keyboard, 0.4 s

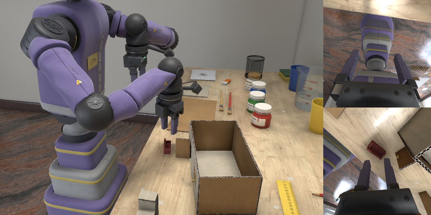R 15 408 700, -2 100 8, 71 7 -70, 26. L -76 324 836, 0 100 0, -23 0 -97, 68. Camera 1246, -1 44 90, 100 2 0

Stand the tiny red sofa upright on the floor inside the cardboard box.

R> a2 f1 w2 k3 q29 l1
